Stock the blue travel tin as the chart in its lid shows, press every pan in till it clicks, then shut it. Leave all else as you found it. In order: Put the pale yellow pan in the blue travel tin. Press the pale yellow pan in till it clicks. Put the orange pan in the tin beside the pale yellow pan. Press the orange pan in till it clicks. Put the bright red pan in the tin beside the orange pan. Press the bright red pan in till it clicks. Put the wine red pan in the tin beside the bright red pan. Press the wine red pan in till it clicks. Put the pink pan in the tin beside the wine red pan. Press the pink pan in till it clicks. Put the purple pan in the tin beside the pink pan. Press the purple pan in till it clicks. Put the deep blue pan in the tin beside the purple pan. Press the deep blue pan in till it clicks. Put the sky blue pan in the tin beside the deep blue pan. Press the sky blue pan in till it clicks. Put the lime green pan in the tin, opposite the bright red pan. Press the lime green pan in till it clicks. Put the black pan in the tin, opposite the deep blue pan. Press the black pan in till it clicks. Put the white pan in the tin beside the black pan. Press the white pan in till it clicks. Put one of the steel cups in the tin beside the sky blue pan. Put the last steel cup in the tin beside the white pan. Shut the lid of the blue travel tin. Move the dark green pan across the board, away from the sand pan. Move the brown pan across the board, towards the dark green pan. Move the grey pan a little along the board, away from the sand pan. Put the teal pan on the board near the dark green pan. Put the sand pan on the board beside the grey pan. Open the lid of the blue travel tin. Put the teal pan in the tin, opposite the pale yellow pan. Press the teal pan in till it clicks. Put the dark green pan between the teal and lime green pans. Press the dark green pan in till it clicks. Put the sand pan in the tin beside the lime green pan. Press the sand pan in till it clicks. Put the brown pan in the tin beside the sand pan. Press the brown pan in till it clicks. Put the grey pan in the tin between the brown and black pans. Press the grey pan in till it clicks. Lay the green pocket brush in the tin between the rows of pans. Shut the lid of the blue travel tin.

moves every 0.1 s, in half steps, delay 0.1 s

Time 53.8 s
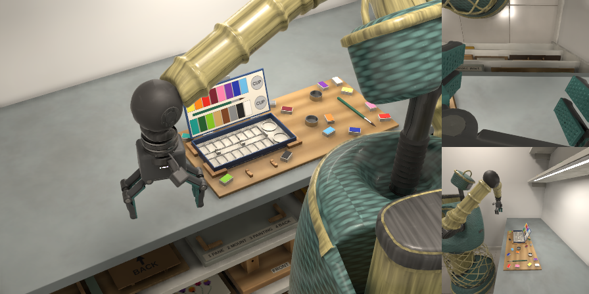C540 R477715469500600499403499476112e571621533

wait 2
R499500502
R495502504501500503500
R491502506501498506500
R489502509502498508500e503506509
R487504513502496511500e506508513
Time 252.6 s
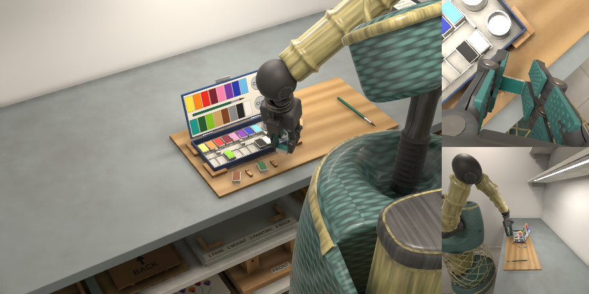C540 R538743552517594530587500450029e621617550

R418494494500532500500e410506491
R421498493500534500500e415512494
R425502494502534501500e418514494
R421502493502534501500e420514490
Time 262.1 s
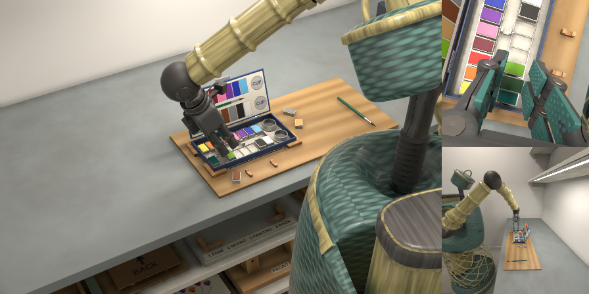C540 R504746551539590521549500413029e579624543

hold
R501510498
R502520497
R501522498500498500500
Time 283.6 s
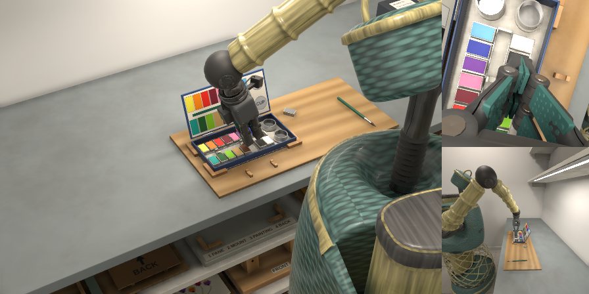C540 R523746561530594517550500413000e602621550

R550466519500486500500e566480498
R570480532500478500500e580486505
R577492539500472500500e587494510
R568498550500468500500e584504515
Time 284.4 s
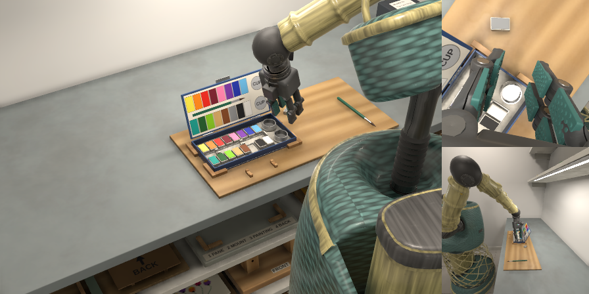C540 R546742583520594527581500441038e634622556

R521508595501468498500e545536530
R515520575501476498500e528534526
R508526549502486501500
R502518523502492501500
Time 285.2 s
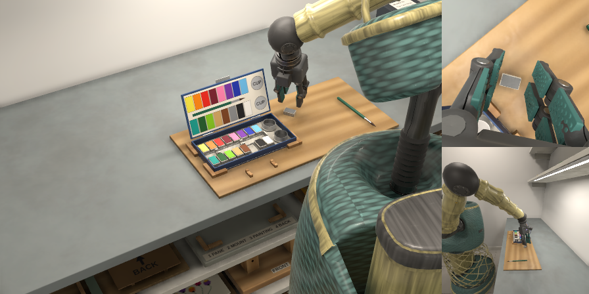C540 R549746600514594531591500458038e642630562

R501528503
R501532503
R500524500
R499514497
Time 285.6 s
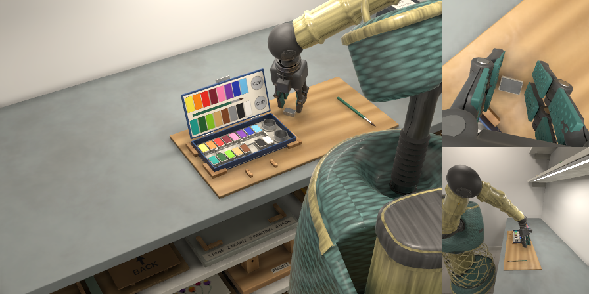C540 R550752601514594531591500458038e639632563

R500508500
hold
R500500500
R498498499500500500482
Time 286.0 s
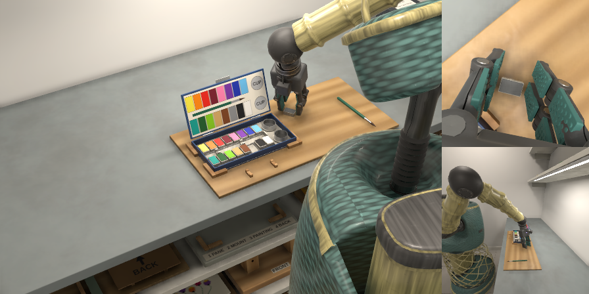C540 R550753601514594531591500458038e639632564

Re502504504
R500500500
hold
hold
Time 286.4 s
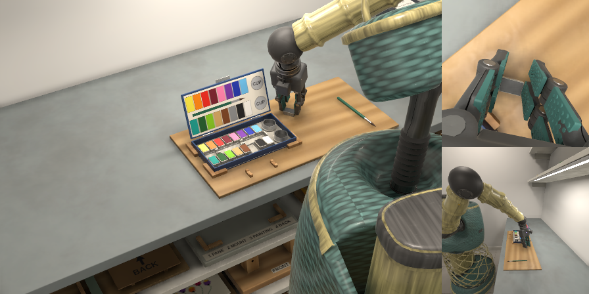C540 R550753601514594531591500458029e640633564

hold
R500494500
R500484500
R498472499
R498462496500502500500
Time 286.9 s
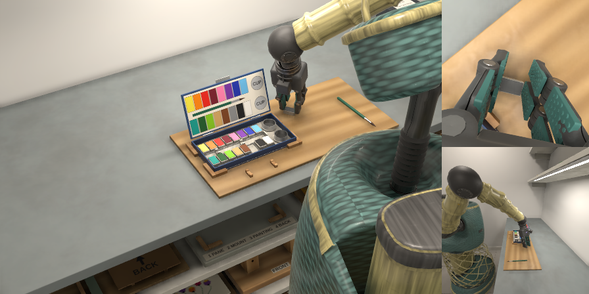C540 R550751601514594531591500458029e640631563

R489460483500506500500e498482484
R479464467500512500500e481480485
R465474448501522498500e456476483
R455484434500530500500
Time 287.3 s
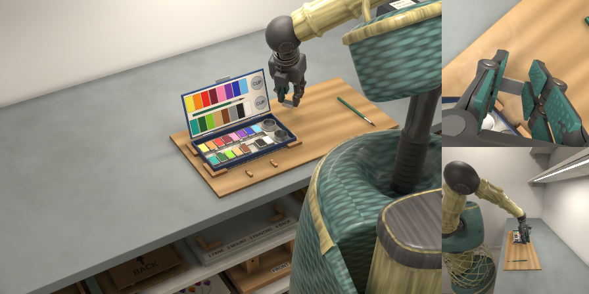C540 R545742594517594530586501449029e636626559

R454494429498534499500
R456498432498536499500
R456500432500536500500e434486483
R454502431500534500500
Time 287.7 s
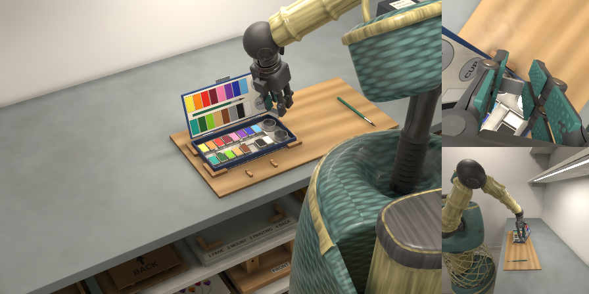C540 R537741581524594525572500431029e621622555

R455506430499534502500
R454510431499532502500
R464518445500524500500
R477524463500514500500e461508501
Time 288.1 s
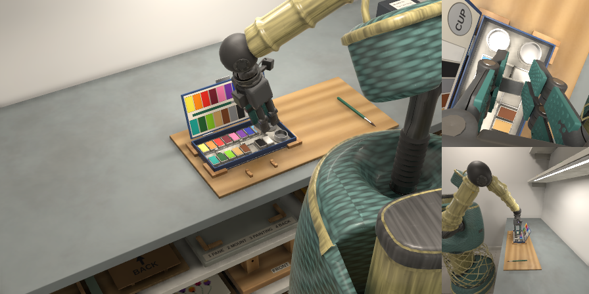C540 R527743566529594519553500415029e606620550

R488518482499506502500e484510506
hold
hold
hold
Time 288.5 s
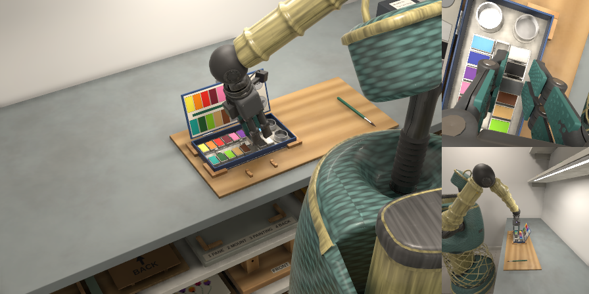C540 R525746562530594517549500413029e604621551

R501510498
R502520497
R501522498
R500518500
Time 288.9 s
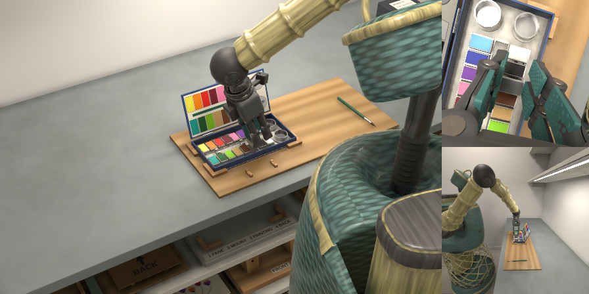C540 R525749562530594517550500413029e603622551

R500514500
R500510500
hold
R500502500
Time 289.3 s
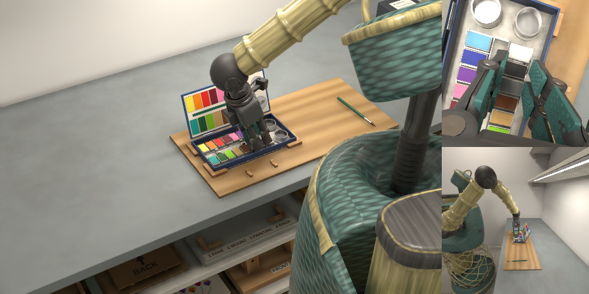C540 R525752562529594517549500413029e602623552

hold
hold
R500500500
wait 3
R500500500500500500510
R500500500500500500503
R500498500
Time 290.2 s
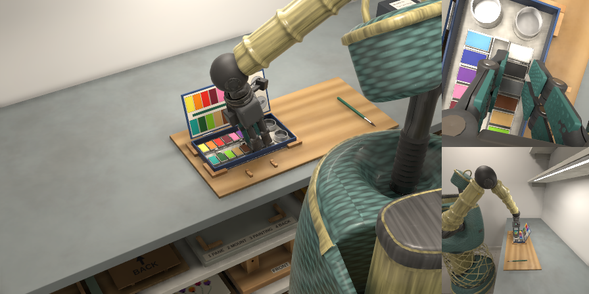C540 R525752562529594517549500413032e602623552

R498492499
R500488500
R508490503
R511494505
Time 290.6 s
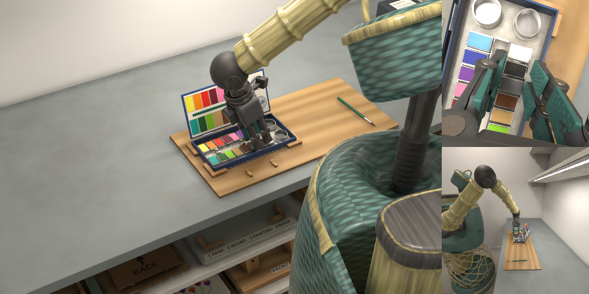C540 R526750562529594517549500413032e603622551

R507496504
hold
hold
R501500498500500500468
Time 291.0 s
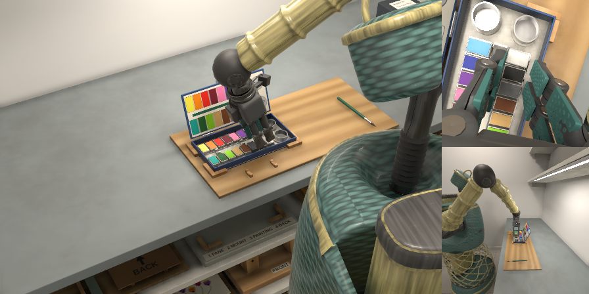C540 R527749563529594517549500413032e604622551

hold
hold
hold
hold
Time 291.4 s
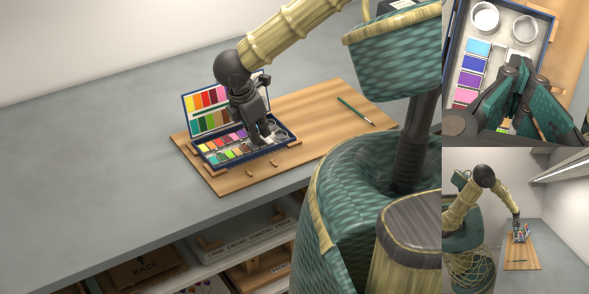C540 R527749563529594517549500413000e604622551

hold
R500506500
R500518500
R500526500
R502522501
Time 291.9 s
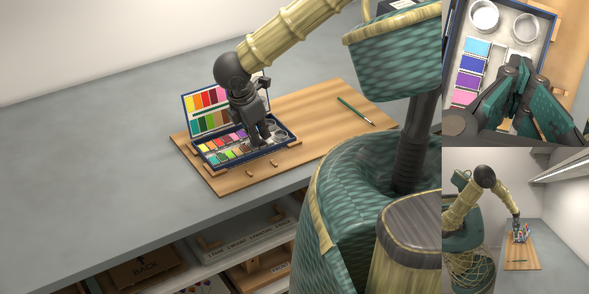C540 R527751563529594517549500413000e603622552

R502524501
hold
hold
R502508501e495506504
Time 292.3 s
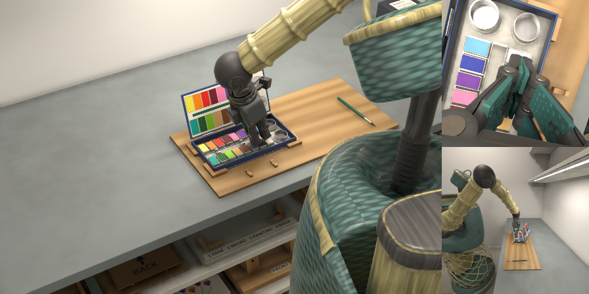C540 R527751563528594517549501413000e604622552

R502492501e501498498
R502474501e508490491
R505458503501502498538e519484489
R523458513499512502500
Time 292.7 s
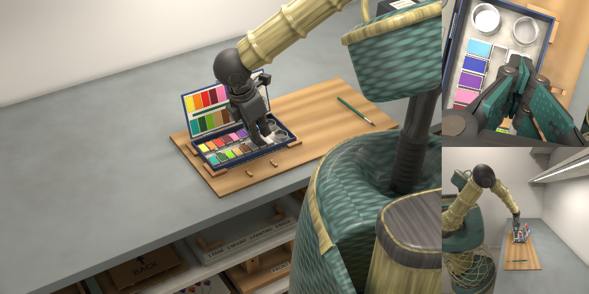C540 R527746563530594517549500413001e606621551

R543470526497522505500
R559482534497530505500
R562490536498534506500e568498509
R558496536497536508500
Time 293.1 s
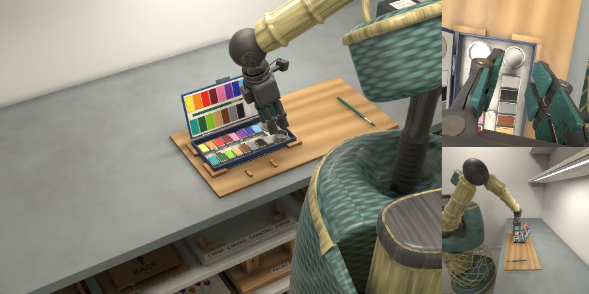C540 R538742570528595509530500405038e620619551

R554500534497536508500
R551500531500536507500
R549498528500536507500
R549498528500536507500e558502500
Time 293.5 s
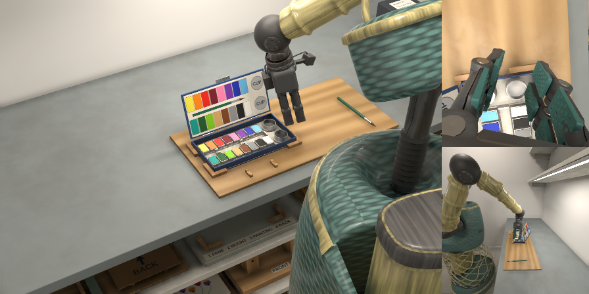C540 R550742577524597501503500400038e632619552

R548500529502536508500
R548500529502536508500
R546498528502536508500
R546500528502536508500
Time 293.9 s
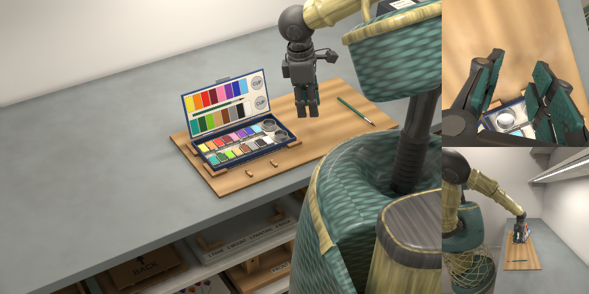C540 R560742583517599496476500403038e645619551

R546500528503536507500e549500492
R546498528504536508500
R548498529504536508500
R548500529506536506500
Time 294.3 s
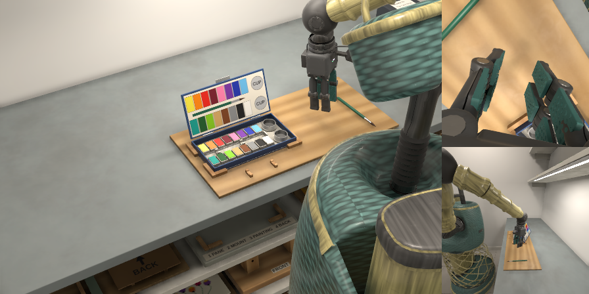C540 R570742589509599494450500413038e655619548

R549500530506536506500
R551500531506536506500e544500484
R554504534506536506500
R558512536507534504500
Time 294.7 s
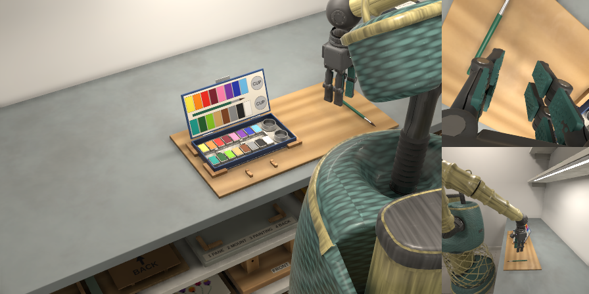C540 R582742596503600496428499430038e664618545

R554520534507532504500
R539530524505526503500
R526536515503518502500e503508507
R510524507503510499500e500506507
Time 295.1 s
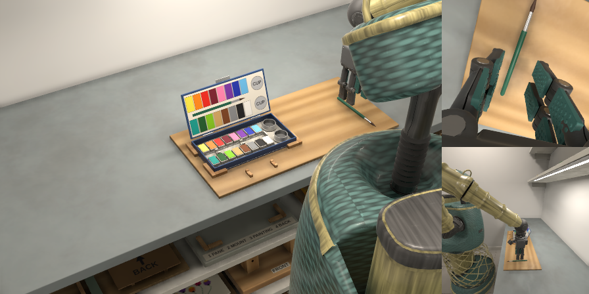C540 R591748602500600499416499446038e668619544

R502508501e499502502
Re498498499
hold
R500502500500500500482
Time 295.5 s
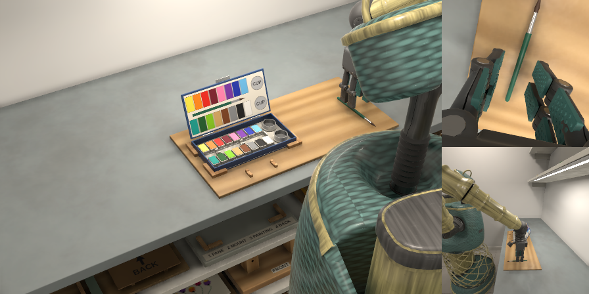C540 R591749602500600500415500447038e668620545

R497514498
R493526496
R493530496
R497524498
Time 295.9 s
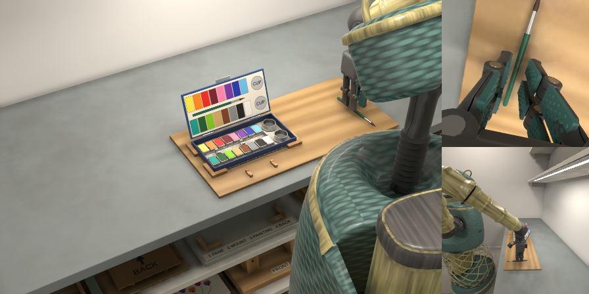C540 R590754602500600500415500447020e665621547

R500514500
R500508500
hold
hold
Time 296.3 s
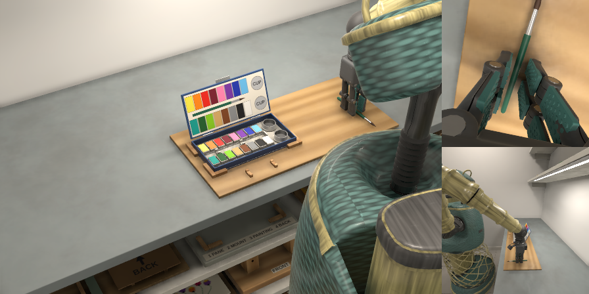C540 R590756602500600500415500447020e664621548

R500500500500500500480
hold
hold
hold
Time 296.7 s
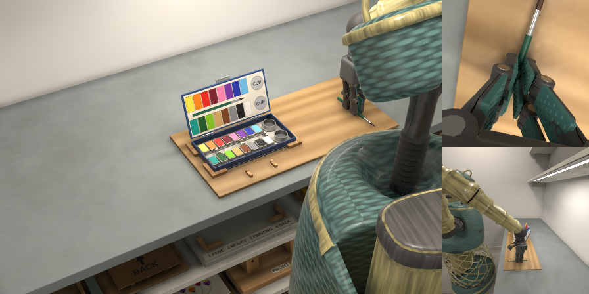C540 R590756602500600500415500447007e664621548

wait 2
R498492499
R498484499
R500470500
R497458498500498500500
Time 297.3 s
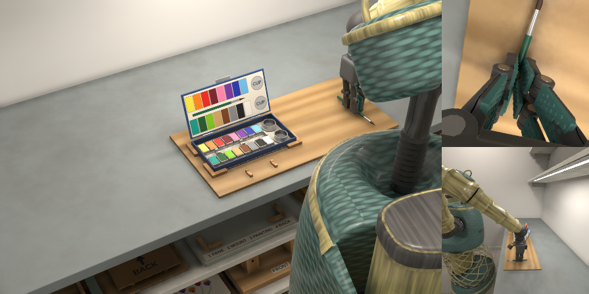C540 R590753602500600500415500447007e665620546

R479446488500488500500e512488482
R457444479500478500500e502488487
R436460470500470500500e482492498
R426480463498466499500e467496510
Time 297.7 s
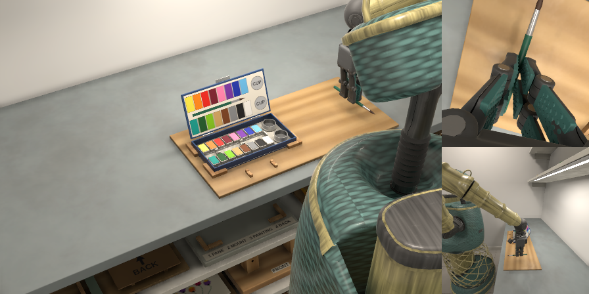C540 R584743599500600500422500438007e665617543

R424494462498464499500e463502516
R428498464500464500500e466506518
R434500466499464502500e468508520
R436500467499464502500e469506518
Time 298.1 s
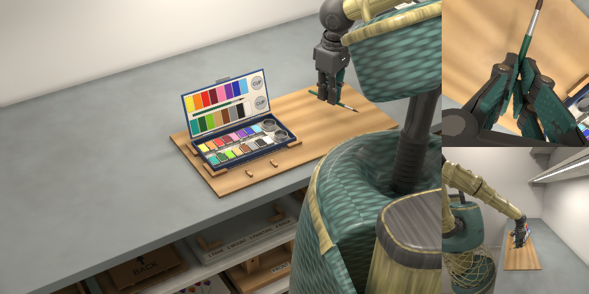C540 R568742591501600500441501419007e657618547

R437502468499464502500e468508520
R439502469500464500500e468510520
R441500470500464500500
R441500470499464502500
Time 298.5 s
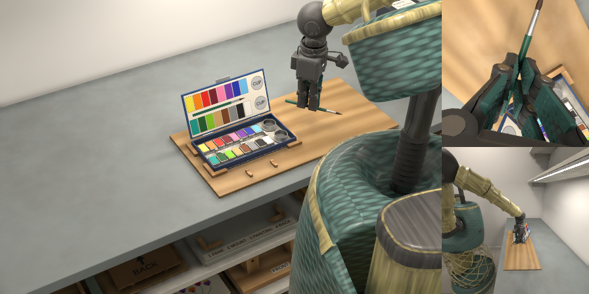C540 R553742583501600500469500405007e648619551

R439500469499464502500
R439500469500464500500
R439500469500464500500e463514519
R439500469499464502500
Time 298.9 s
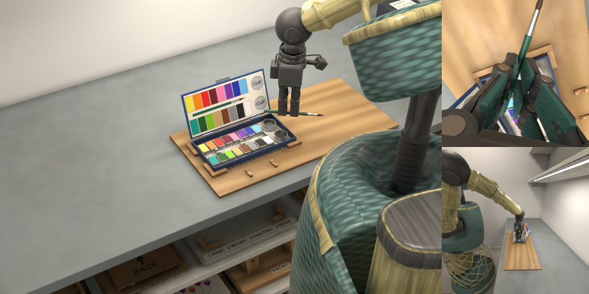C540 R540741576501600500496500400007e640622554

R439502469499464502500
R436500467500464500500
R432500465500464500500e451516516
R429502463500464500500e447520518
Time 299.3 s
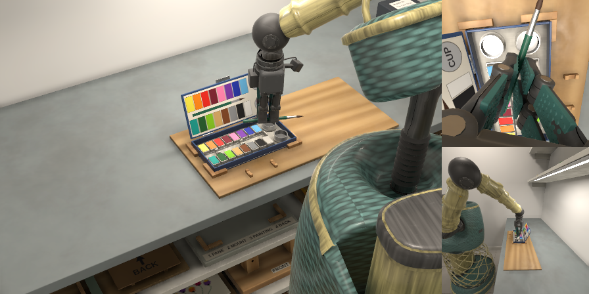C540 R528742570501600500520500402007e629625558

R426508463499464502500
R423514461499466502500
R440526467500474500500
R463532480500482500500
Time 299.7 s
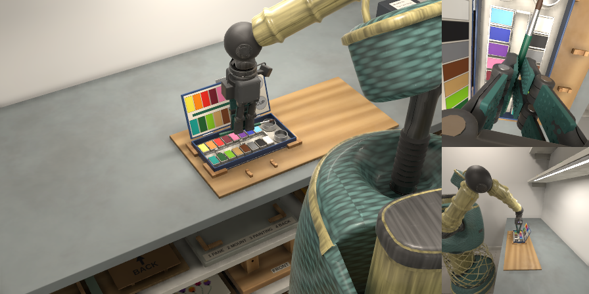C540 R512744562501600500544499410007e615629560

R482522491
hold
hold
hold
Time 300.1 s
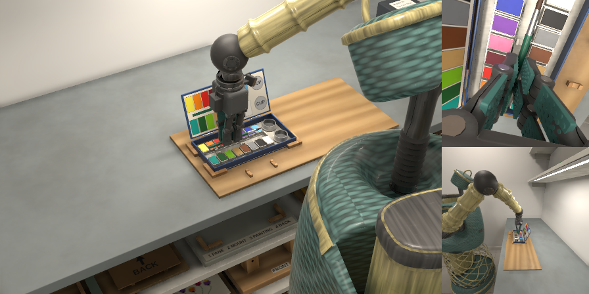C540 R509748560501600500549499413007e612630561

R500510500
R500520500e496512509
R500522500
R502516501
